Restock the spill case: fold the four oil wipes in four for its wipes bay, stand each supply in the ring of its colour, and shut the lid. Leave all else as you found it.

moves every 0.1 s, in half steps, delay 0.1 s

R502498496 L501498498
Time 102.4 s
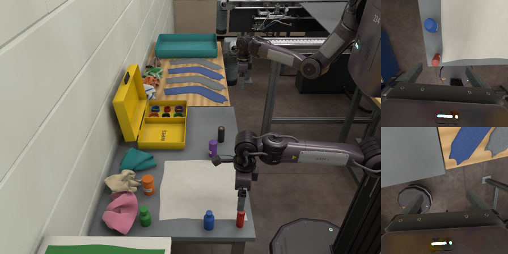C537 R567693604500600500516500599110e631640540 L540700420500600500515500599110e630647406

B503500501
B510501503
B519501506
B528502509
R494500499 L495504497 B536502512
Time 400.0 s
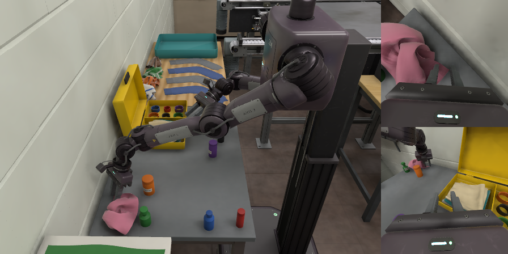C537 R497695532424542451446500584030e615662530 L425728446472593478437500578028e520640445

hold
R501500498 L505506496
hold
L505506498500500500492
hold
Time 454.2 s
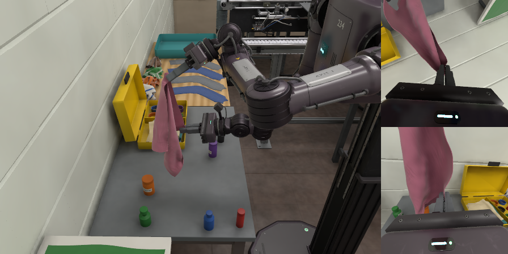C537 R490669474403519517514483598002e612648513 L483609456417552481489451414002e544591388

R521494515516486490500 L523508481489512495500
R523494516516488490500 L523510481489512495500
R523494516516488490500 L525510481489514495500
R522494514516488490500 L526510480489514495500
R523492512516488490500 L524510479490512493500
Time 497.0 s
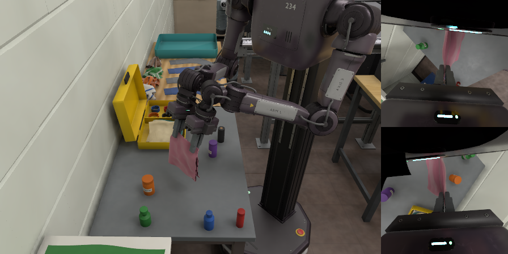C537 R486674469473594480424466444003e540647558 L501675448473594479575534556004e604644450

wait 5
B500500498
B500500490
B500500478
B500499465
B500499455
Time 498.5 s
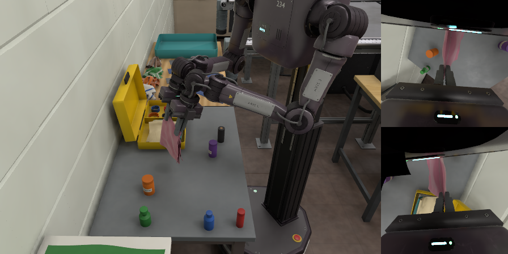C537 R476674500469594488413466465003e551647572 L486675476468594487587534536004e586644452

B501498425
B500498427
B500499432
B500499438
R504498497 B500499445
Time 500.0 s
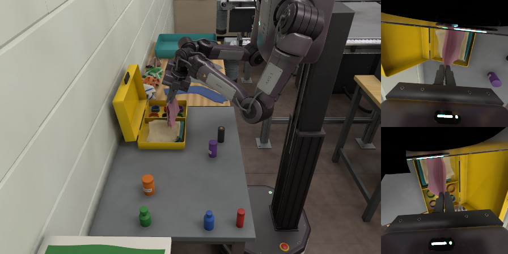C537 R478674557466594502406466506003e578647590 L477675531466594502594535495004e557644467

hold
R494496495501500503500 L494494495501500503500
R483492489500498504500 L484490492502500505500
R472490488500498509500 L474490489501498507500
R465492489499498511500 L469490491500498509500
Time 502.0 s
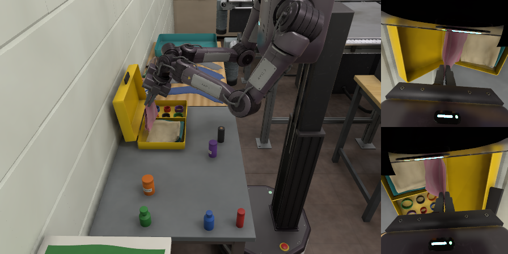C537 R454677556453588502412453504003e564644586 L453677530453588502588547496004e547639470

hold
hold
hold
hold
hold
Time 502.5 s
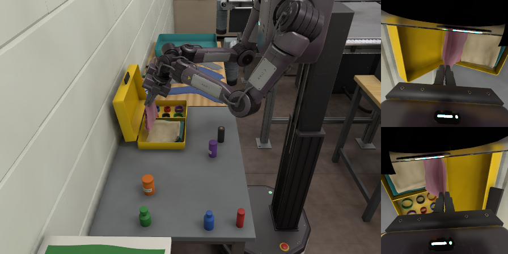C537 R454677556453588502412453504003e564644586 L453677530453588502588547496004e547639470

hold
hold
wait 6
R492502498 L491502500
R479508496 L479508498
R472514497501500503500 L472514497
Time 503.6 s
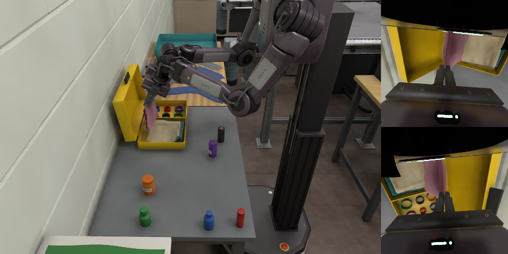C537 R452678556453588502412453504003e563644585 L451678530453588502588547496004e546639470

R472518497 L472518497
R479518498 L479516498501500503500
R486514497501500503500 L487514495
R493514496 L493514496
R499514497 L499514497
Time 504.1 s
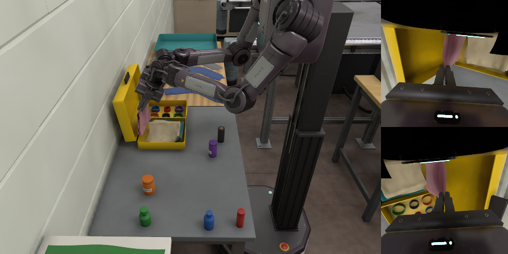C537 R446683555452588502412452503003e558643584 L444683529452588502588548497004e543637473

R508514497498500499500 L508514497500500500500
R519514498500500496500 L517516497500500496500
R525512499499500493500 L526514498499500493500
R532512499499500493500 L532512499499500493500
R535510498499500493500 L532508499499500493500
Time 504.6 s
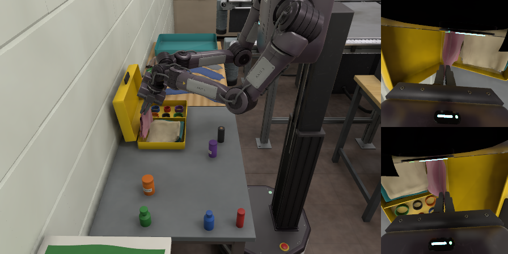C537 R449687555455589502411455504003e559643583 L448687529456590502590544496004e545638473

R532508499502502492500 L532506499499500493500
R530506499500502491500 L530506498499500493500
R530506499499500493500 L530508498499500493500
R530508498499500493500 L530508498500500491500
R530510498501500494500 L529510497501500494500
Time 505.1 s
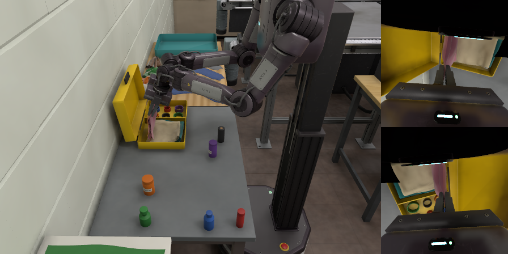C537 R457690555462592502408462504003e564645584 L456690529462593501592538496004e549640473

R528512498501500494500 L528510498501500494500
R528514498499500493500 L528514498499500493500
R525512499498500495500 L525512499498502495500
R521510499500500496500 L523512498500502496500
R516508499 L517508497500500496500
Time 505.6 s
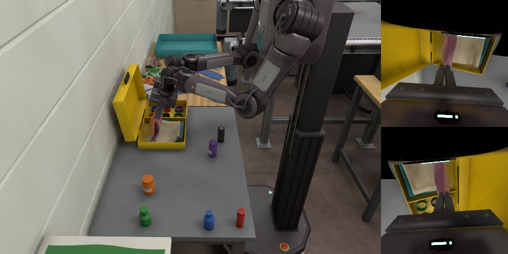C537 R464693554467594501406467504003e568646583 L463693529468595501594532496004e553642472

R513506497499500497500 L512506499
hold
R503500499
hold
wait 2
R507502499 L508502497
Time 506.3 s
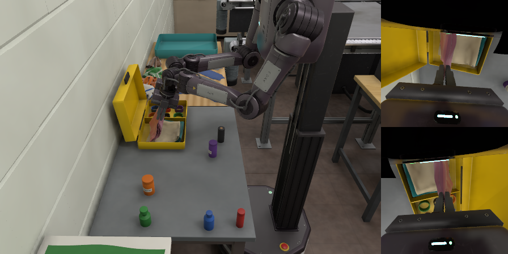C537 R466695554469595501405469504003e569646583 L465695529469595501595531496004e554642472

R514508498 L514508498
R519512498 L519512498
R522516500 L521514498
R522518500 L523518498
R521518499 L523520498
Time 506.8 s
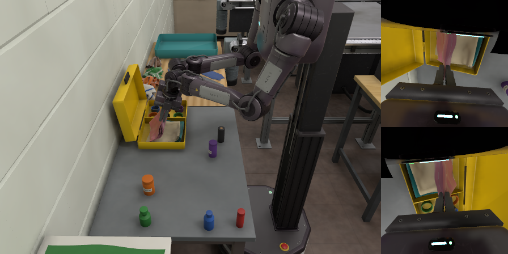C537 R470698554469595501405469504003e572647584 L468698528469595501595531496004e556643471

R521518498501500498500 L521518498
R521518498e512502499 L521518498
R521520498e514502498 L521520499
R521520498e513502500 L521520499
R521520499e510500503 L521520499
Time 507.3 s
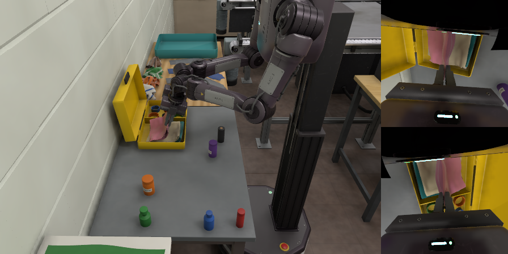C537 R475703554469595501405469504003e577647585 L474703528469595501595531496004e560645468

R520522501e511500501 L519522498
R518522500e511500501 L519522498
R517522497e508500502 L519522498
R517520497e506500501 L517520497
R516516499e507500499 L513516497
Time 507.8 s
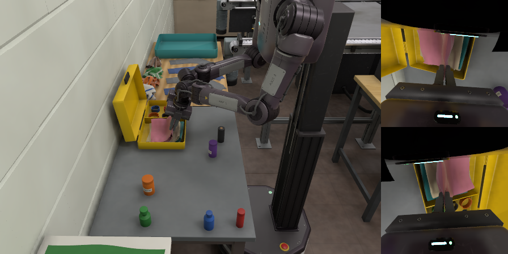C537 R480710554469595501405469504003e580647586 L479710528469595501595531496004e562645467

R511512501e503500499 L510512498
R507508499e501500498 L509508500
R504504500e499502497 L504504500
R503500499e496502498 L503500499
Re496500498
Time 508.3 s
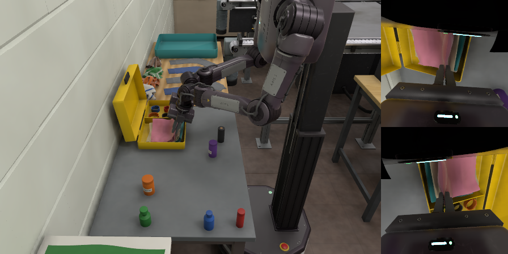C537 R482713554469595501405469504003e582647587 L481713528469595501595531496004e563645466

hold
R501498498500500500510 L503500499500500500510
R501498498500500500508 L503500499500500500508
R500498500501500503523 L501498498500500500522
R504492502 L501492498
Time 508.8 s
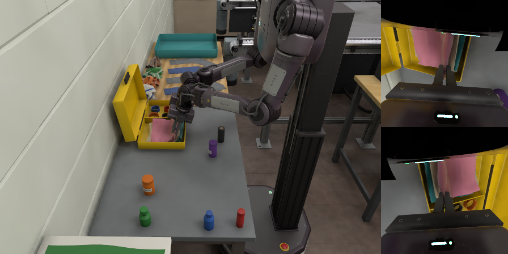C537 R482713553469595501405469504006e582647587 L481713528469595501595531496013e563645466

R505484503500500500515 L505486498500500500513
R511476501 L511476497
R515468501500500500512 L513466496500500500514
R517462502 L516462495
R514460503 L516462495
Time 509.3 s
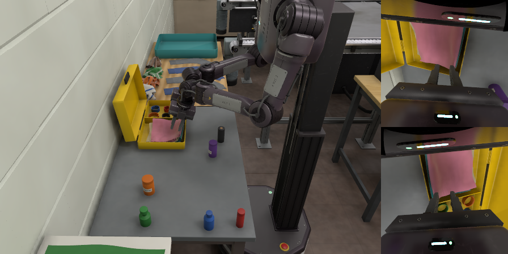C537 R484707554469595502405469504028e584647589 L483707527469595501595531496028e564646464

R512462504 L513464493
R512466508 L509464491
R512466513 L508464488
R511464514 L510464485
R510464516 L510466480
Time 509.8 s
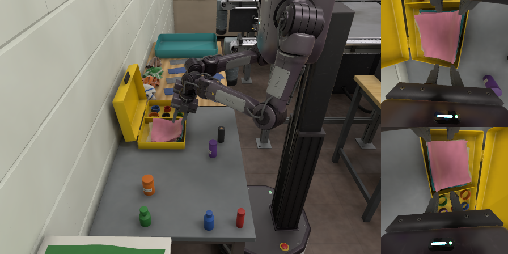C537 R487697557469595502405469504028e587647591 L486697525469595501595531496028e567646461

R510466516 L508466480
R509468518 L506468479
R508472520 L504472479
R505478516 L504478484
R503484511 L504484488
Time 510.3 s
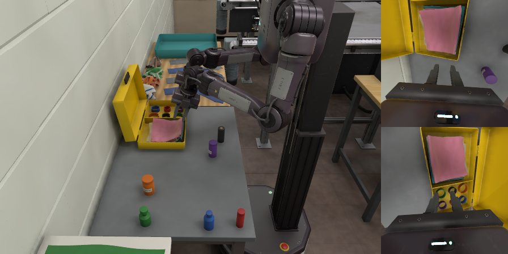C537 R489689562469595502405469504028e590647592 L487689519469595501595531496028e570646458

R503490508 L503490490
hold
hold
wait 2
B500500501
B500500508
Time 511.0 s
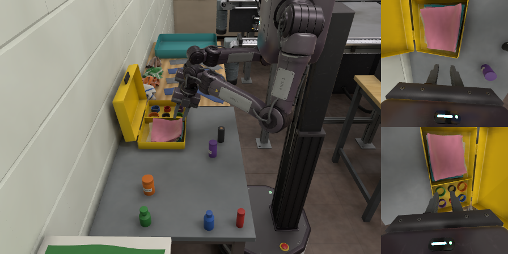C537 R489687563469595502405469504028e591647591 L487687518469595501595531496028e571646457

B500500521
B500500534
B500500546
B500500557
B500499565
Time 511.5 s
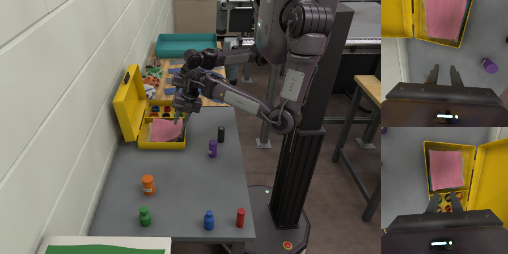C537 R486687552469595498405469494028e585647590 L488687507469595498595531505028e577646454

B500499570
B500500572
B500500572
B500499570
B500499564
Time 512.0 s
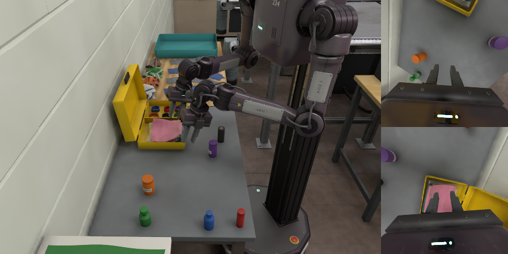C537 R482687517471595490411469467028e567647584 L498687475471595489589531533028e597646451

B500500556
B500500546
B500500534
B500500521
hold
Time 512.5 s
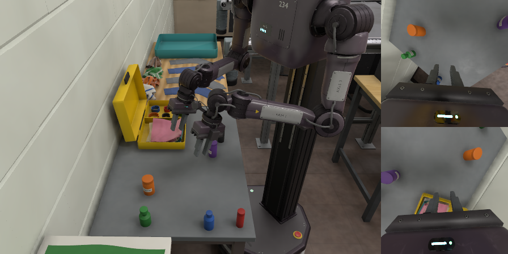C537 R485687496473595485418469452028e556647576 L508687457474595484582531548028e611646452

hold
L502498501 B500500500
R498498495498506499500 L503498495502492501500
R494496486496514498505 L506498485505484503503
R489496477493520496500 L506496476507478504500
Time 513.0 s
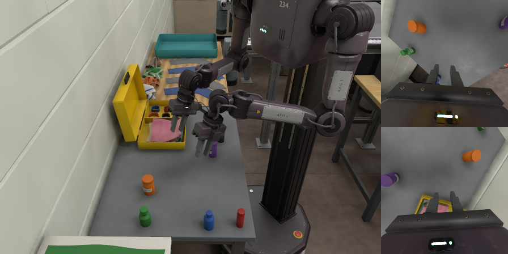C537 R485687495473595484417469454028e555647575 L509687456474595484579531553028e612646452

R485496472492526494508 L507496470506474505504
R483494471492528494500 L507496470508470506500
R485494472494528495503 L507496470509470505506
R485496472491528495500 L508494471509470505500
R483496471491526495504 L508494471506470505500
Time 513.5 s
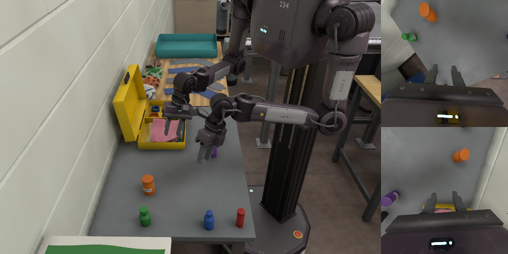C537 R480686487474595484407471478039e550647567 L510686448474595485561529574034e614647455

R485494472492526494500 L507494470506470505500
R485494472492528494503 L507494470509470505504
R483496471491528495500 L506496471509470505500
R483494471493526496503 L507496470507470504500
R485494472492526494500 L507496470508470506500
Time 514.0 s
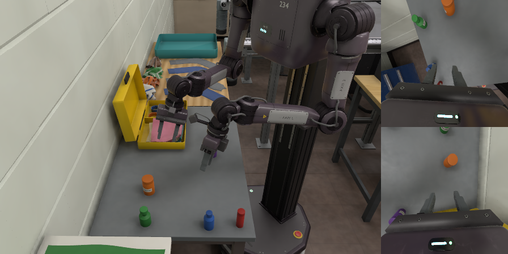C537 R475685479475595483403476506049e545647558 L511685439474595485536524590038e615647457

R484494474492528494504 L506496471508470506503
R485494472491528495500 L508494471509470505500
R483494471491528495503 L507494470507470504500
R485494472491526495500 L506496471507470504500
R484496474493526496503 L507494470508470506504
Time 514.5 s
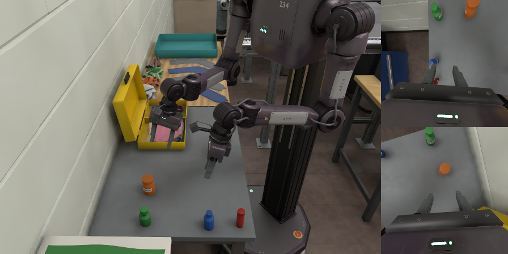C537 R470684471476595482407483533056e541645549 L513684430474595485507518598041e614647460

R484496474492528494500 L507494470508470506500
R482494473492528494504 L507496472507470504500
R483494471491526495500 L506494471507470504500
R486494475493524496500 L506494471506472505500
R492496485495516497500e489492483 L504496484504484505500
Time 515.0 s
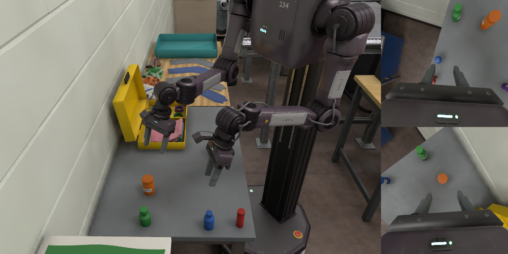C537 R465683463476595481417490555063e538642539 L514683422474595485480510598045e611647461

R497496496498506499500e490498502
R502498505e493500510
R503498504500500500503e493500510 L503498504500500500503
R496498494496508498500e490496497 L504498493502490501500
R488496480493518496505 L504496479505478503504
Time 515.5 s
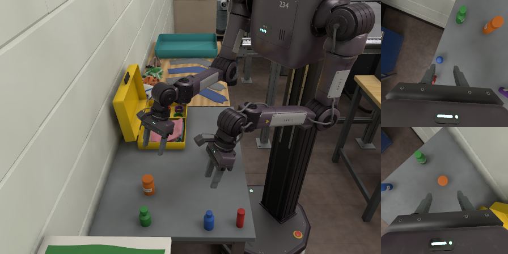C537 R464683461476595482421492561063e535641540 L514683420473595485473508596045e610647462

R486496475494524495500 L506496471507474504500
R488496476494522495507 L504496475507476504505
R490496484495518497500 L505496482505480503500
R494494490496512498500 L505496489503486504500
R497496496496506498500 L505496496501492503500
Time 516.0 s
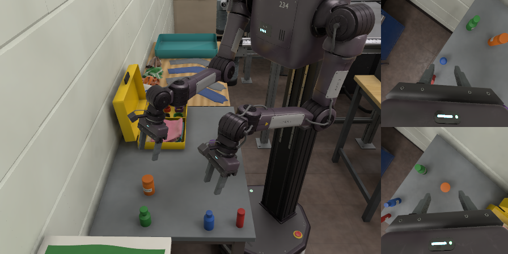C537 R461683455476595481434499575070e533638534 L515682414474595485453501589050e608647462

hold
hold
hold
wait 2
L499498502
hold
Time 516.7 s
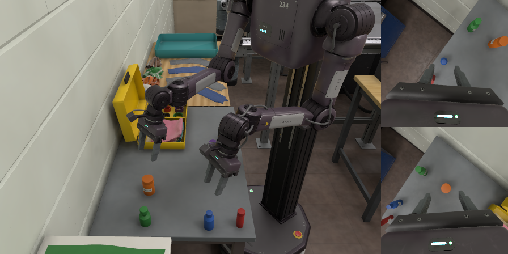C537 R460682454477595480436500577070e533637532 L515682413473595485450500587050e607647462

hold
hold
R501504503e495504497 L501504503e491506500
R501518503e495518497 L501518503e491520500
R501534503e497532496 L501534503e494534499
R501546503e498538495 L502546501e495540502
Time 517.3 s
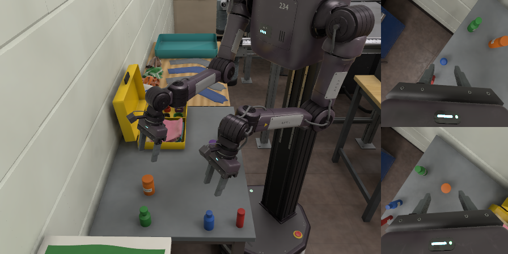C537 R460684454477595480436500577070e533639533 L515684413473595485450500587050e607649463

R502548501e500538496 L502550501e494540504
R502542501e498538495 L501544503e495540502
R502538501e497538496 L501538503e495540497
R501538503e497538496 L502536501e495540497
R501532503e496538495 L502530501e496540495
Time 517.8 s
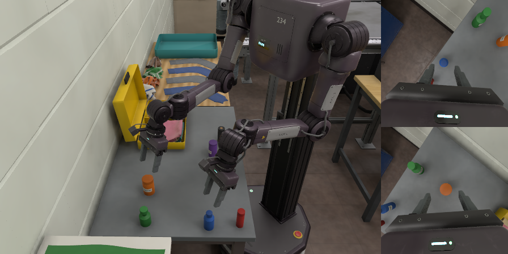C537 R460697454477595480436500577070e533651532 L515697413473595485450500587050e607660463

R502516501e496528495 L502518501e496530491
hold
R503498504
L503498504
hold
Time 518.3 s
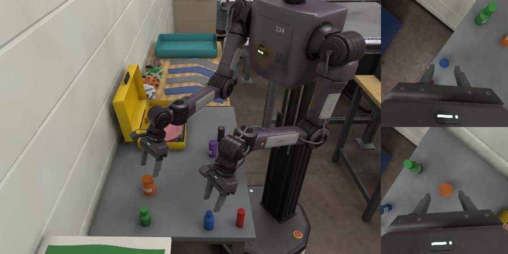C537 R460701454477595480436500577070e533657533 L515702413473595484450500587050e607667462

hold
R499504502 L499502502
R498510499500502500497 L498508499500500500497
R498520499 L498516499
R498526499 L498522499
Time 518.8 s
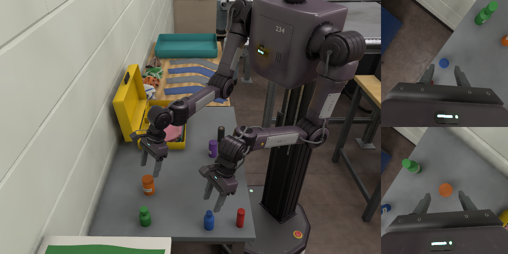C537 R460703454477595480436500577070e533657532 L515703413473595485450500587050e606667463

R497530501 L498526499
R496530500499500502500 L496526500
R496532500499500502497 L496526498500500500495
R496532498500500500495e487496500 L496524498500500500494
R498528499e486496502 L496522500
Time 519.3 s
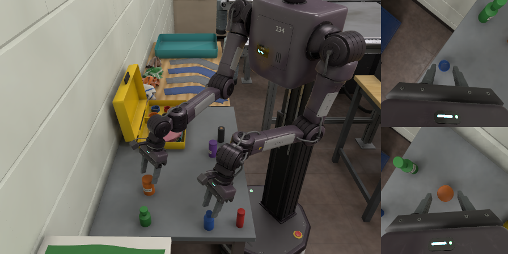C537 R458712454476595480437500577064e533656531 L514710412473595485451500587042e604666466

R496524503 L498520499
R497518501499500502500 L500516500
R500512500 L499512502
R502506501 L500506500
R502502501
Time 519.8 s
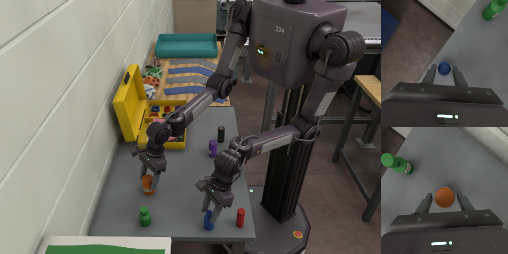C537 R457718453476595481437500577062e531656531 L513715412473595485450500587041e602666468

hold
hold
hold
hold
R501498503
hold
hold
R501498503500500500493 L501498503500500500492
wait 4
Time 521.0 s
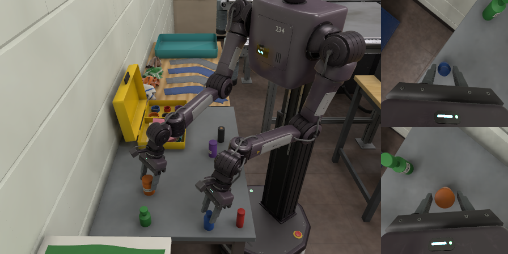C537 R457719453476595481437500577062e531656531 L513716411473595485450500587041e602666468

hold
hold
hold
hold
hold
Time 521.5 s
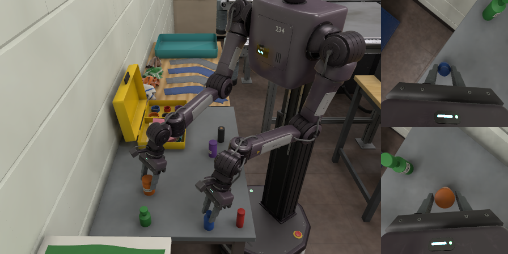C537 R457719453476595481437500577055e531656531 L513716411473595485450500587033e602666468

R501498503500500500493 L502498501500500500492
hold
hold
hold
hold
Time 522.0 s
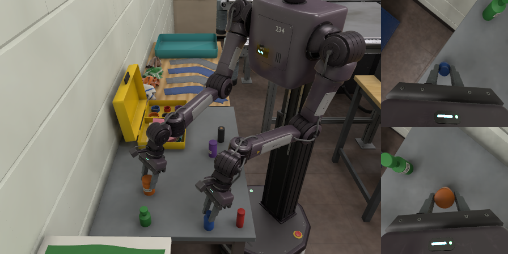C537 R457719453476595481437500577048e531656531 L513715411473595485450500587028e602666468

hold
R502498501500500500493 L501500503500500500490
hold
L504506502
hold
hold
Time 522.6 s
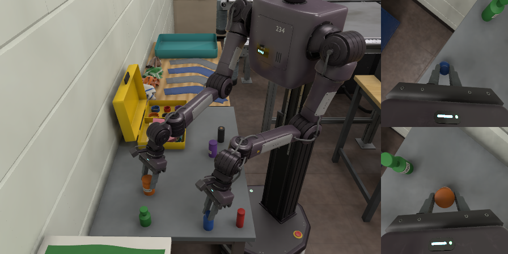C537 R457718453476595481437500577048e531655531 L512715411473595485450500587022e602666468

hold
R502498501500500500490 L504506502500500500490
hold
hold
hold
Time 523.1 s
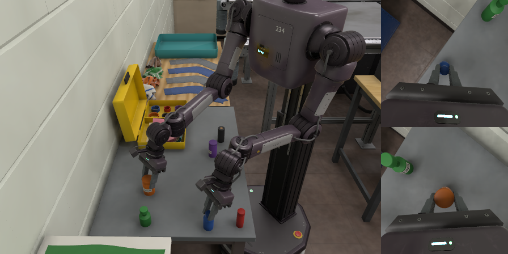C537 R457718453476595481437500577043e531655531 L512715411473595485451500587021e602666468

hold
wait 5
Le505500489
R501496503 L502504501
R502484501 L504492502
R502470501 L504476502
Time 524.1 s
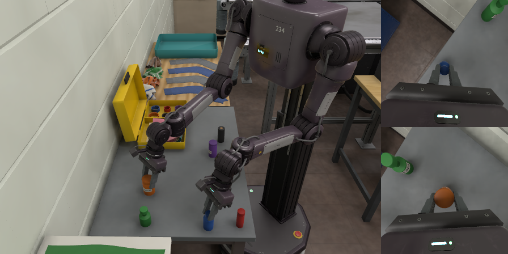C537 R457718453476595481437500577043e531655531 L513715411473595485450500587021e603666467

R503458504 L501458503
R504448506 L500448504
R508444515 L498444508
R511446526 L495446513
R515452537 L492450520
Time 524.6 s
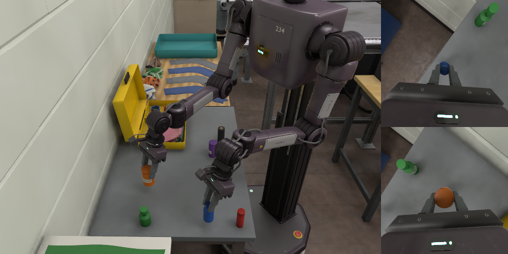C537 R458705455476595481437500577043e531657533 L512703412473595485450500587021e605666463

R517456542 L490454524
R519464546 L490464524
R520474544500498500500 L490474524
R520484544500496500500 L490482524500502500500
R520488544500494500500 L492486525
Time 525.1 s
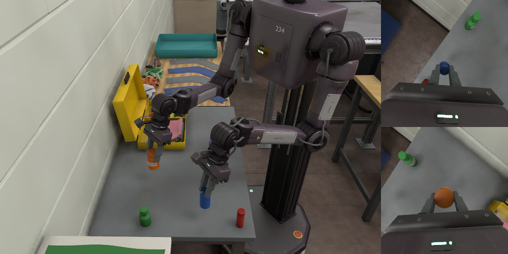C537 R463696466476595480436500577043e535661542 L509693418473595485451500587021e605666456

R520490544500492500500 L492488525500502500500
R521490547500492500500 L489490526
R522492549500494500500 L489492526500502500500
R525494549500494500500 L490492529
R524494550500492500500 L489492530500502500500
